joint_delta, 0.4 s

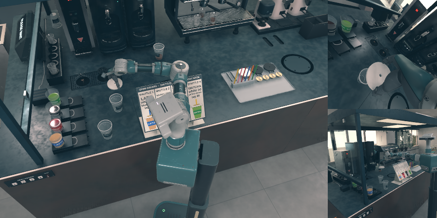R joints 97 86 -90 100 60 -77 61, 505 -514 294, 0 1 -100, 71 -71 0, 85, tips 14 -3 125, 24 97 126, 6 97 126, -10 43 56, -22 42 51. Torso joints 848. Base. Camera -5 587 1438, 11 -63 -77, -98 -18 0

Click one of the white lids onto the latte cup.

R500503500500501502498485t503552496i498473500m500474498r500500500l501499501 B562574562
